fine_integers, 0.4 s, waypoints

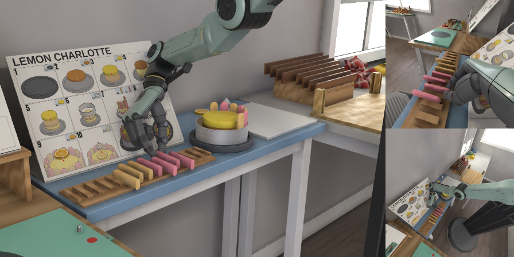R 357 -397 36, -23 41 -89, 90 43 -4, 0, tips 20 44 148, 22 69 150, 8 52 85, -13 48 75. Base. Camera 590 749 486, -26 -91 -32, -96 27 2
35670,-39726,3607,-14559,-22717,-3150,0,1990,4353,14797,2154,6940,14965,814,5183,8472,-1349,4844,7464,0,0,0

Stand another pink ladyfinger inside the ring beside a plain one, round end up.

35585,-39716,5857,-14624,-22699,-3109,48,2079,5179,14560,2268,6218,14715,818,5185,7875,-1349,4961,7016,18,3,0
